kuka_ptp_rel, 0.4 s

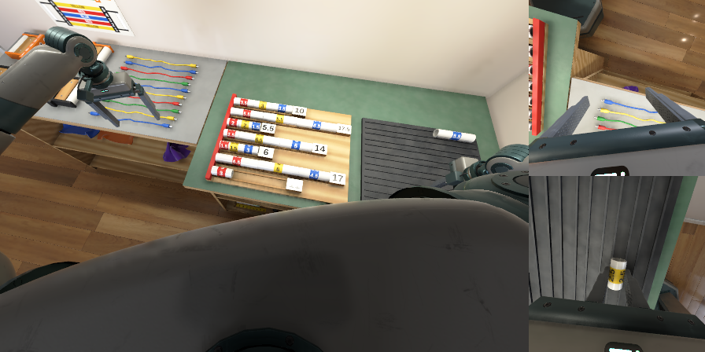R joints 41 102 -102 112 70 -31 -47, 197 -635 834, 0 0 -100, -92 39 0, 32. L joints 62 44 -66 88 70 -92 39, 648 328 948, 0 0 -100, 0 100 0, 128. Torso joints 833. Base. Head -12 68. Camera 110 -13 1533, 37 -8 -93, -21 -98 0

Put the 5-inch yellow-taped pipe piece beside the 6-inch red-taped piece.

R: PTP_REL {A1 2.27, A2 3.68, A3 4.68, A4 9.11, A5 -1.79, A6 -8.22, A7 4.79}
R: GRIP(21.8)
L: PTP_REL {A1 0.00, A2 0.01, A3 0.01, A4 -0.04, A5 0.02, A6 0.01, A7 -0.05}
